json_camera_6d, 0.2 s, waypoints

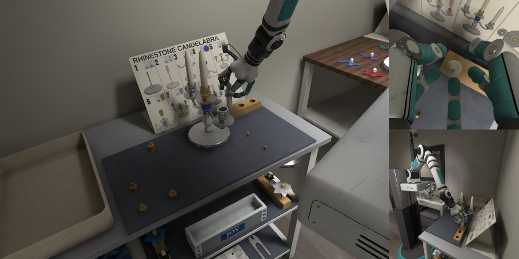R 131 -151 979, -38 52 76, 92 23 31, 40, tips 0 -28 147, 26 -9 147, 16 22 147, -16 23 147, -26 -8 147. Base. Camera 1437, -10 -80 -59
{"arm": {"position": [0.131, -0.151, 0.979], "rotation": [0.017, -0.823, 0.568, 0.924, 0.230, 0.306], "gripper": 0.040, "thumb": [0.000, -0.028, 0.147], "index": [0.026, -0.009, 0.147], "middle": [0.016, 0.022, 0.147], "ring": [-0.016, 0.023, 0.147], "little": [-0.026, -0.008, 0.147]}, "base": [0.000, 0.000, 0.000]}

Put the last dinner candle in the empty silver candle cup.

{"arm": {"position": [0.135, -0.129, 0.994], "rotation": [0.018, -0.825, 0.565, 0.924, 0.229, 0.306], "gripper": 0.040, "thumb": [0.000, -0.027, 0.147], "index": [0.026, -0.009, 0.147], "middle": [0.016, 0.023, 0.147], "ring": [-0.016, 0.022, 0.147], "little": [-0.026, -0.008, 0.147]}, "base": [0.000, 0.000, 0.000]}
